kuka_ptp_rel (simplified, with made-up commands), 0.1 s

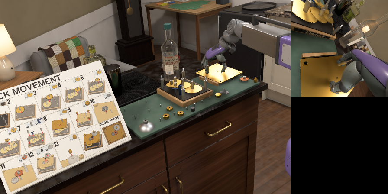R joints -2 89 203 25 -62 -67, 813 99 46, 17 -16 -97, 52 85 -5, 61, tips 15 8 122, 25 83 123, 6 85 123, -8 29 64, -17 31 57. Torso joints 710. Base. Camera -412 626 599, 88 -13 -45, -21 -97 -12

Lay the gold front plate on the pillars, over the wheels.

PTP_REL {A1 0.06, A2 0.09, A3 0.2, A4 0.52, A5 -0.30, A6 0.37}
GRIP(46.1)
